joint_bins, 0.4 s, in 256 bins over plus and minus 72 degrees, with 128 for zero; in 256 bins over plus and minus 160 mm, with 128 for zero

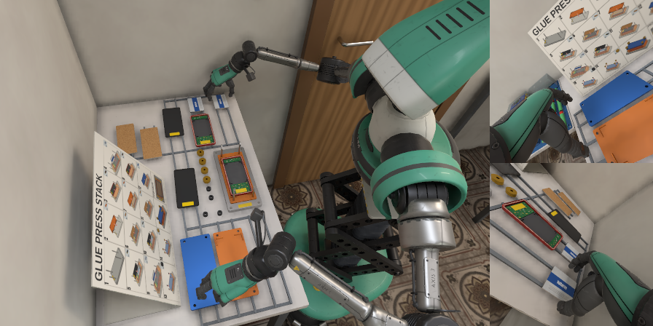R joints 30 51 -9 96 54 -69 -10, 571 -383 42, 4 -10 -99, 95 32 0, 69, tips 15 5 124, 24 89 126, 6 89 125, -10 40 66, -21 39 60. L joints 0 75 15 123 54 -76 46, 476 395 120, 0 -1 -100, -95 -30 0, 93, tips 16 7 124, 23 -101 125, 6 -101 125, -10 -40 66, -22 -39 60. Torso joints 208. Base. Camera 465 667 948, -1 -62 -78, -100 -6 6

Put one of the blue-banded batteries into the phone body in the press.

126 126 128 124 131 131 126 183 128 128 128 128 128 128 128 128 128 128 128 128 128 128 128 128 128 128 128 128 128 128 247 128 128 128 128 128 128 128 128 128 128 128 128 128 128 128 128 128 128 128
